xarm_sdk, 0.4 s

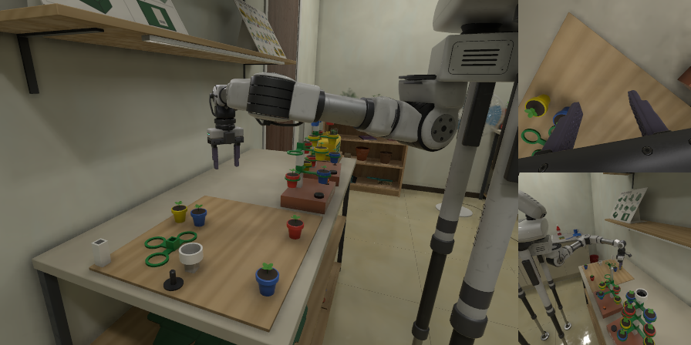R 793 -66 167, -1 0 -100, -65 -76 0, 62. Base. Camera 329 758 434, 37 -88 -30, -92 -39 1
arm.set_servo_cartesian([792.7, -66.3, 166.8, 179.7, 0.4, -40.9])
arm.set_gripper_position(476)
base.move(0.0, 0.0, 0.0)

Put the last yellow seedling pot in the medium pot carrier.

arm.set_servo_cartesian([839.0, 18.1, 127.4, 180.0, 0.0, -39.9])
base.move(-0.2, -0.2, 0.0)
